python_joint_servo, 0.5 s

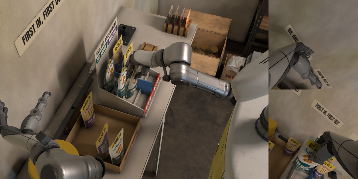R joints -7 29 -4 141 11 -74 24, 498 -345 304, 33 1 -94, 94 1 33, 3, tips 16 36 135, 25 56 136, 7 54 136, -11 52 131. L joints 39 39 -25 137 19 -68 143, 620 92 640, 43 -90 2, -88 -41 24, 104, tips 9 10 133, 25 -112 135, 7 -113 135, -11 -113 131. Torso joints 938. Base. Camera 199 435 1294, 21 -57 -79, -94 -35 0
right.servo_j([-0.125, 0.510, -0.074, 2.462, 0.199, -1.283, 0.416])
right.gripper.move(0.003)
right.move_thumb(0.016, 0.036, 0.135)
right.move_index(0.025, 0.056, 0.136)
right.move_middle(0.007, 0.054, 0.136)
right.move_ring(-0.011, 0.052, 0.131)
left.servo_j([0.676, 0.679, -0.431, 2.398, 0.330, -1.183, 2.503])
left.gripper.move(0.104)
left.move_thumb(0.009, 0.010, 0.133)
left.move_index(0.025, -0.112, 0.135)
left.move_middle(0.007, -0.113, 0.135)
left.move_ring(-0.011, -0.113, 0.131)
torso.move(0.938)
base.move(0.000, 0.000, 0.000)

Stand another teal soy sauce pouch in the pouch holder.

right.servo_j([-0.175, 0.618, 0.096, 2.386, 0.406, -1.174, 0.357])
right.gripper.move(0.000)
right.move_thumb(0.018, 0.046, 0.132)
right.move_index(0.024, 0.051, 0.134)
right.move_middle(0.006, 0.051, 0.134)
right.move_ring(-0.011, 0.051, 0.131)
left.servo_j([0.676, 0.679, -0.432, 2.398, 0.329, -1.184, 2.504])
